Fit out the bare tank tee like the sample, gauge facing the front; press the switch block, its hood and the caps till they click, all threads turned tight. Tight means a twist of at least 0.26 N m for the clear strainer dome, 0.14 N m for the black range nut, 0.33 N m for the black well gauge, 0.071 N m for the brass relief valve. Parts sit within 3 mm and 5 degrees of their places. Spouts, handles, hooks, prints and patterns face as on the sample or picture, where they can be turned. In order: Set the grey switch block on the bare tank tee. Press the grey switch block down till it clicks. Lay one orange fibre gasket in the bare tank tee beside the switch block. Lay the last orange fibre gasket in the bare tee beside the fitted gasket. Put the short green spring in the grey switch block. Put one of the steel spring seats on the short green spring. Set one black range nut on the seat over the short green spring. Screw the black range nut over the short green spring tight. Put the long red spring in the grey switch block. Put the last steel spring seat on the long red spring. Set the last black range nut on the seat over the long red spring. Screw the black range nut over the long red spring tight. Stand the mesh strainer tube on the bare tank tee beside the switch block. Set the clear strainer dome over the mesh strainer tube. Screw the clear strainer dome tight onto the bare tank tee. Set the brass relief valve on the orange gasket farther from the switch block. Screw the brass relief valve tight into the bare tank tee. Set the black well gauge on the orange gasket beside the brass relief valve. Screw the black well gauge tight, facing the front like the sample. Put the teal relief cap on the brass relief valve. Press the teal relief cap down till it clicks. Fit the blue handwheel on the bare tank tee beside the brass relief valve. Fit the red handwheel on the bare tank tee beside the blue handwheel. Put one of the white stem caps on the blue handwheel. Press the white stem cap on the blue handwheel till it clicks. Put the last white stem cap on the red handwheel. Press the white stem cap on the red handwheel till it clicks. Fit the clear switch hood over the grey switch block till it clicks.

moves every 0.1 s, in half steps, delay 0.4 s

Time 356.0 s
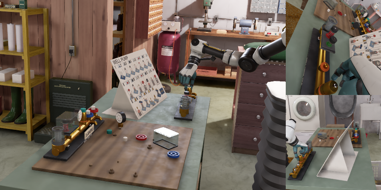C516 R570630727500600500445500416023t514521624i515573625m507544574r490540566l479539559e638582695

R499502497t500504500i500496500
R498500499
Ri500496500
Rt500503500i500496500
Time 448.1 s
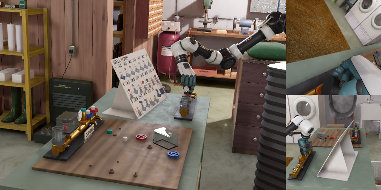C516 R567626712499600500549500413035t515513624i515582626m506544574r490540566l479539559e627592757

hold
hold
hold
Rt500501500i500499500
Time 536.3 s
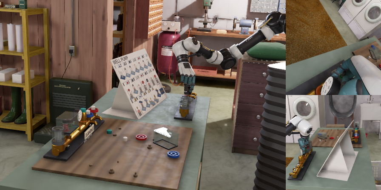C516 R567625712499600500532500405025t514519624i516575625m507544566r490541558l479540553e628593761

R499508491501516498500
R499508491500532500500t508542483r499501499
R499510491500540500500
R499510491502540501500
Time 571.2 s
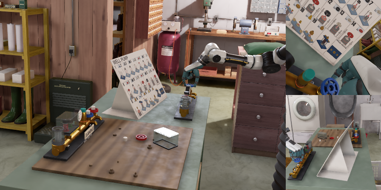C516 R573628741500600500404500528024t515519624i515572625m507545563r489542556l478542551e676590726

R501508496
R501510498
R501512498
R501512498
R501512498
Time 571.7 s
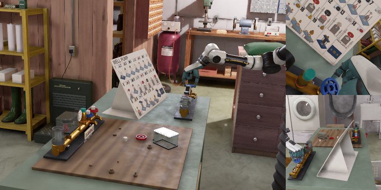C516 R573628741500600500404500528024t515519624i515572625m507545563r489542556l478542551e676591725

R501512498
R501512498t503519496r500501500
R501512498
R501512498
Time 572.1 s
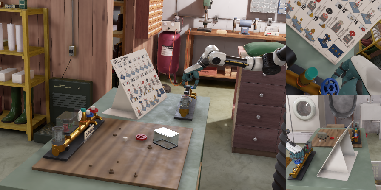C516 R573630741500600500404500528024t515519624i515572625m507545563r489542556l478542551e676592724

R501512498
R501512498
R501512498
R501512498
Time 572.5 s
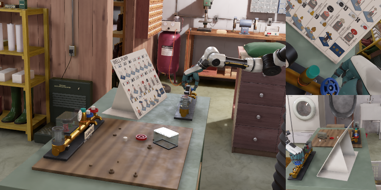C516 R573632741500600500404500528024t516519624i515572625m507545563r490543556l478542551e676593723

hold
hold
hold
hold
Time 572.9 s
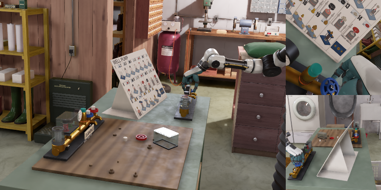C516 R573635741500600500404500528024t516519624i515572625m507545563r490543556l478542551e676594722

hold
R499504497
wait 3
Rt500509499i501491499
Rt500501500i500499500
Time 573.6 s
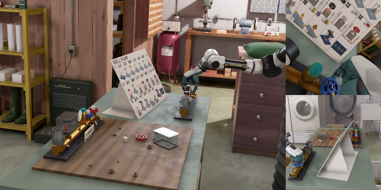C516 R573635741500600500404500528024t516519624i515572625m507545563r490543556l478542551e676594722

Rt500498500i500502500
R501502498t500496500i500504500
R501488498t500494500i500507500m500499503r500499502l500499501
R501468498m500499506r500500504l501498505
R501444498t500498500m500500507r500499504l500499503
R501428498i500501500m500500506l501498505
R497414497500504500500t500501500m500500505r500497504l501499504
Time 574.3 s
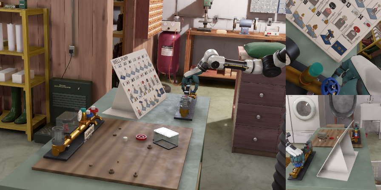C516 R573635741500600500404500529028t516517624i515575625m507545563r490543556l478542551e676594722

R491412496498510499500m500500504
R480432496498516499500r500499504
R472456495498516499500l500500502
R478482496501512498500
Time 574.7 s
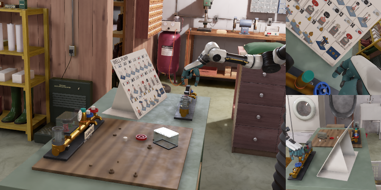C516 R573626741500600500404500528034t515513624i515580626m507544570r490542560l478540555e676590726

Rr500500501
hold
hold
hold
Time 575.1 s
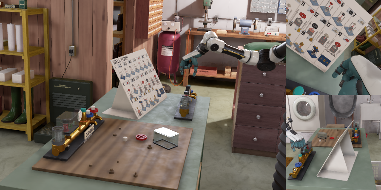C516 R568611741500600499407500538034t516513624i515580626m507544574r490540565l478539559e669587725

hold
hold
B502501506
B505503517
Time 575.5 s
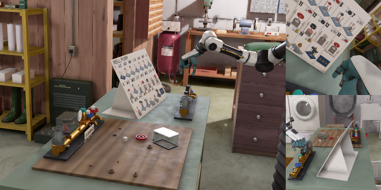C516 R568611741501600500408501539034t516513624i515580626m507544574r490540566l478539560e667588723

B508506530
B511508541
R497502492500500500500 B514510551
B517512560
R499502497 B518513567
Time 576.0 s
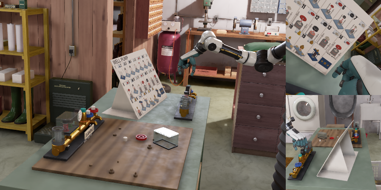C516 R565611737500600500407500537034t516513624i515580626m507544574r490540566l478539560e664588722

B519514572
B520515576
B521515577
B520515576
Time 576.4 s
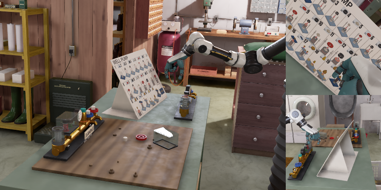C516 R544611709500600499403500523034t516513624i515580626m507544574r490540566l478539560e644588709

B519514573
B518513567
B517512561
B514510552
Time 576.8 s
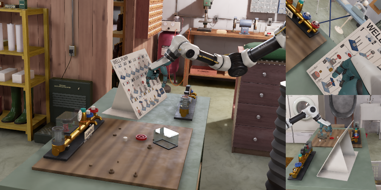C516 R520611663501600500400501500034t516513624i515580626m507544574r490540566l478539560e618588685

B511508541
B508506530
B505503519
hold
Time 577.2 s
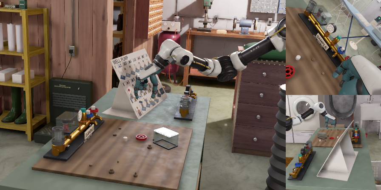C516 R508611615501600500402501479034t516513624i515580626m507544574r490540566l478539560e600588659

hold
hold
hold
hold
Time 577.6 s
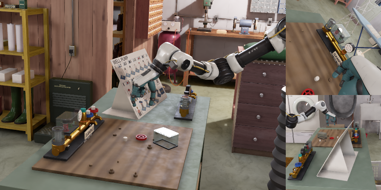C516 R506611593501600500405501470034t516513624i515580626m507544574r490540566l478539560e593588645

hold
hold
hold
hold
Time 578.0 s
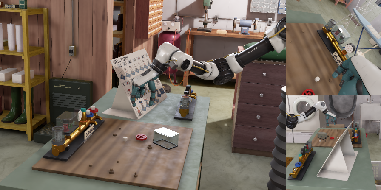C516 R506611593501600500405500470034t516513624i515580626m507544574r490540566l478539560e593588645

R504522501t499499500i500501500
R504548500
R504576500
R503590499
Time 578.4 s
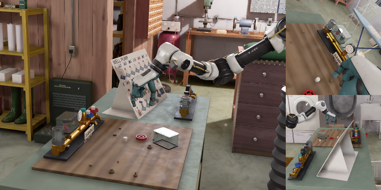C516 R506611593501600500405501470034t516513624i515580626m507544574r490540566l478539560e593588645

R502596501
R504592501
R504576501
R504556500501500503500
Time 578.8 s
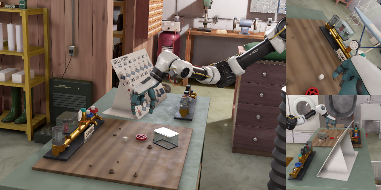C516 R507621593501600500405501470035t515513624i515581626m507544574r490540566l478539560e595591644

R503532499
hold
hold
hold
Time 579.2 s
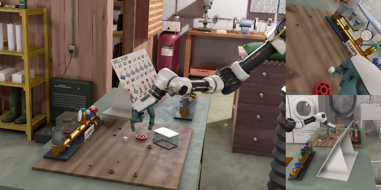C516 R507638593501600500405501470035t515513624i515581626m507544574r490540566l478539560e600597640

hold
hold
R500498500
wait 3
R503512499
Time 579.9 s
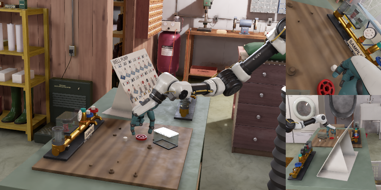C516 R507641593500600500405500470035t515513624i515581626m507544574r490540566l478539560e601599639

R503522499
R503528499
R503524499
hold
R503506499
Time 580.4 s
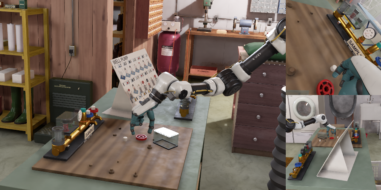C516 R507641593500600500405500470035t515513624i515581626m507544574r490540566l478539560e601599639

hold
hold
hold
Rt500505500i500495500
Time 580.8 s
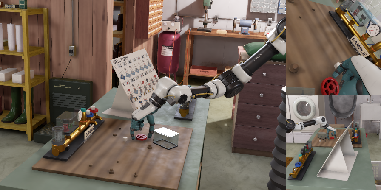C516 R507645593500600500405500470035t515513624i515581626m507544574r490540566l478539560e602600637

R500500500
Rt500505500i500495500
Rt500504500i500494500
Rt500504500i500494500
Rt500504500i500494500
Ri501495499l501500499
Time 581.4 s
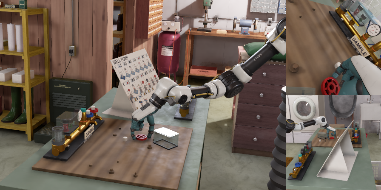C516 R507646593500600500405500470032t515515625i515579626m507544574r490540566l478539560e602600637

R503498499t501511498i502490498m500500498r500501498l501500498
R503488499t501517496i502484496m500500497r500500497l501500497
R503472499t502518496i502484496m500500497r500500497
R502454501t502519496i502482496m500500497r500500497l501500497
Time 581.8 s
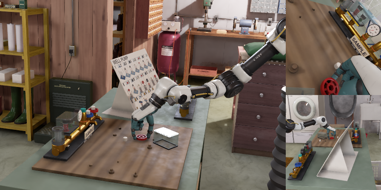C516 R507646593500600500405500470025t515518625i515573626m507544574r490540566l478539560e602600637

R503438499m500500497r500500497
R503420499498500499500m500500497l500500498
R503408499m500500497r500500497l500500498
R502402501500502500500
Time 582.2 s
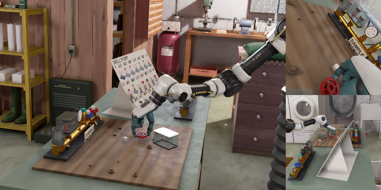C516 R507642593500600500405500470023t515520624i515572625m507544571r490540563l479539557e602599638

R500406504500506500500m500500497r500501497l500501498
R500426511500518500500
R499448519500528500500t502518496m500500497l500501498
R498466527500532500500
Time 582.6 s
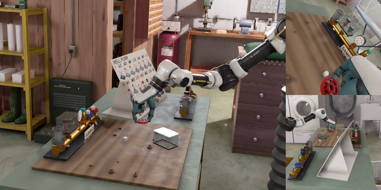C516 R507625593500600500405500470023t515520624i516572626m507544567r490540559l479539554e598595643

R495474535500532500500m500501498r500501499l500501499
R496484533500528500500
R497490525500522500500
R499494513r499502499
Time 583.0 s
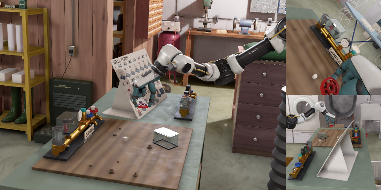C516 R507612595500600500402500480023t515520624i516572626m507544564r490541557l478540552e594589646

R500498504
hold
hold
hold
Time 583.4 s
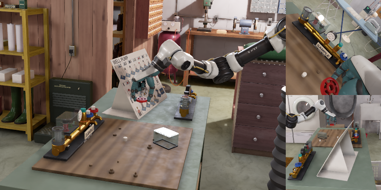C516 R505608602500600499400500501024t515520624i516572626m507545562r490542556l478541551e593587647

hold
R504502500
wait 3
B500500498
B499498490
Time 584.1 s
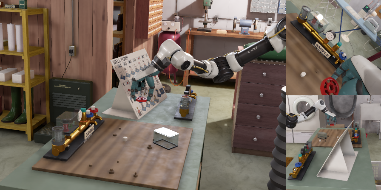C516 R505608602500600499400500501024t515520624i516572626m507545562r490543556l478541551e593587648

B498497479
B497495468
B496494459
B495492449
B495491441
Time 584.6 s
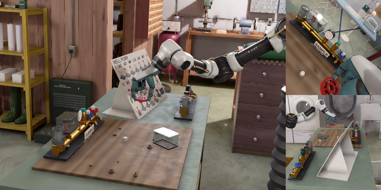C516 R505608603500600500400500502024t515520624i516572626m507545562r490543556l478541551e594587649

R503500499 B494490434
B493490429
B493489424
B493489422
